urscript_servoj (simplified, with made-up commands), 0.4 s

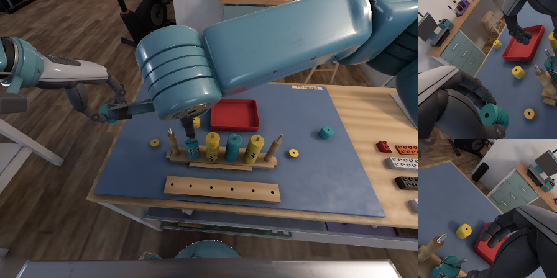R joints 113 6 -92 117 67 -100 113, 418 36 173, 0 -1 -100, 100 -6 0, 47, tips 15 16 124, 24 78 125, 7 78 125. L joints 103 72 -76 136 81 -70 35, 427 216 202, 0 0 -100, -85 53 0, 28, tips 15 -26 124, 23 -68 125, 7 -69 125. Torso joints 232. Base. Head 0 56. Camera 170 1 473, 56 0 -83, 0 -100 0
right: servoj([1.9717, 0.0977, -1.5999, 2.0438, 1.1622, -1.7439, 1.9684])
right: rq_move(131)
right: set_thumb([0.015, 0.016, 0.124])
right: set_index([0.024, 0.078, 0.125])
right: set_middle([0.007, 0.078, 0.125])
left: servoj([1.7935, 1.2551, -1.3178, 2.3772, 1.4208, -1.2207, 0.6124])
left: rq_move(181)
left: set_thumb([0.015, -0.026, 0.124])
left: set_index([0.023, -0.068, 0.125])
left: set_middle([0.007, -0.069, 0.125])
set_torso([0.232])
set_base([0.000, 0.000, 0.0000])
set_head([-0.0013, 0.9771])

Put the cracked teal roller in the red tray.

right: servoj([1.8644, 0.0382, -1.7601, 2.0242, 1.0125, -1.6798, 2.0846])
right: rq_move(159)
right: set_thumb([0.015, 0.024, 0.124])
right: set_index([0.024, 0.070, 0.125])
right: set_middle([0.007, 0.070, 0.125])
left: servoj([1.7800, 1.3127, -1.3147, 2.3464, 1.4793, -1.1811, 0.4757])
left: rq_move(219)
left: set_thumb([0.017, -0.043, 0.119])
left: set_index([0.022, -0.060, 0.123])
left: set_middle([0.006, -0.060, 0.122])
set_base([0.000, 0.000, -0.0001])
set_head([-0.0026, 0.9774])
